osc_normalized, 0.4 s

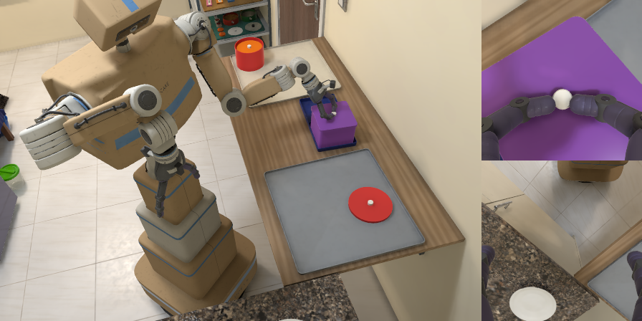R 352 -208 1242, 0 0 -100, 0 100 0, 126, tips 0 -74 146, 0 74 147. L 464 503 1014, 59 12 -80, 19 -98 0, 12, tips 0 15 130, 0 -13 131. Base. Camera 935 -612 2095, -44 51 -74, 81 58 -9

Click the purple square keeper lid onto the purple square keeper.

[-0.002, -0.003, 0.000, 0.000, 0.000, 0.000, -1.00, 0.000, 0.000, 0.000, 0.000, 0.000, 0.000, 0.005, -0.003, 0.005, 0.000, 0.000, 0.000, 0.56, 0.000, 0.071, 0.012, 0.000, -0.094, 0.019, 0.000, 0.000, 0.000]
